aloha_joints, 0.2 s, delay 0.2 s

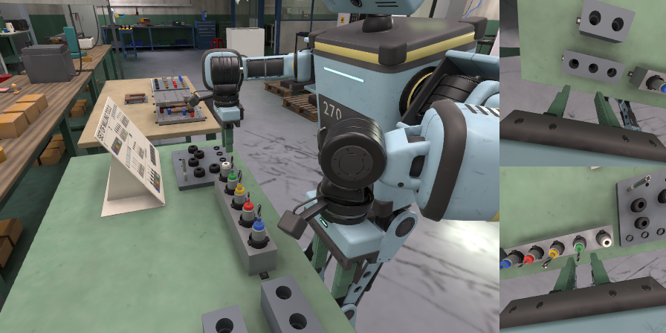R joints 96 28 -77 109 -92 101 -99, 407 -89 1062, 0 0 -100, 0 -100 0, 29. L joints 131 76 -119 117 -84 87 -142, 378 401 1058, 0 0 -100, -1 -100 0, 46. Torso joints 499. Base. Camera 592 655 1413, -28 -83 -48, -95 32 1
[2.287, 1.329, -2.070, 2.034, -1.468, 1.515, -2.480, 0.42, 1.669, 0.491, -1.352, 1.907, -1.612, 1.757, -1.736, 0.26, 0.499, 0.000, 0.000, 0.000]

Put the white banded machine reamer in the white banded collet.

[2.287, 1.330, -2.070, 2.034, -1.469, 1.516, -2.480, 0.42, 1.628, 0.639, -1.359, 1.814, -1.661, 1.717, -1.981, 0.26, 0.499, 0.000, 0.000, 0.000]
